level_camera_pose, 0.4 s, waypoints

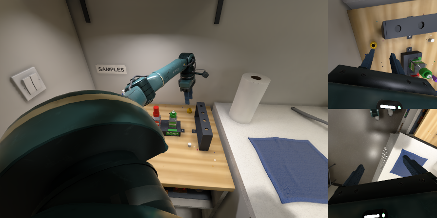R 378 179 3, 0 100 0, -50 0 87, 110. L 135 428 637, 15 99 -9, -42 -2 -91, 44. Base. Head 60 38. Camera 1418, 0 61 79, 100 0 0
R594545251500600500450500587110 L534607409515599491458498409044 B500500500 E500500

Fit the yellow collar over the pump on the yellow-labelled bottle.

R595545251 L538622416520598499496500400044
